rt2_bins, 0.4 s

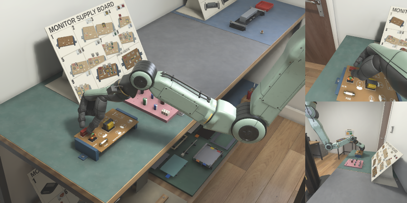R 700 -49 72, 28 35 -89, 76 -65 -1, 5, tips 20 40 149, 22 73 150, 8 54 75, -13 51 68. Camera 479 887 876, 2 -81 -59, -100 -6 6

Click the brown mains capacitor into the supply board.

0 118 118 156 124 131 129 219 128 122 128 127 133 128 128 127 137 128 126 137
